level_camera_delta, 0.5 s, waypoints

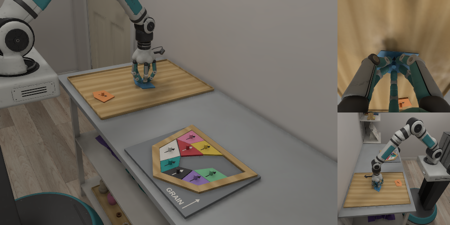R -82 609 1322, 0 100 0, -34 0 -94, 25, tips 0 -21 147, 20 -6 147, 12 17 147, -12 17 146, -20 -6 147. Base. Camera 641, 3 51 86, 100 -6 0

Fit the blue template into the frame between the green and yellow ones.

R500504500501502500492t500504500i496501500m497496500r502496501l505501500 B501500500
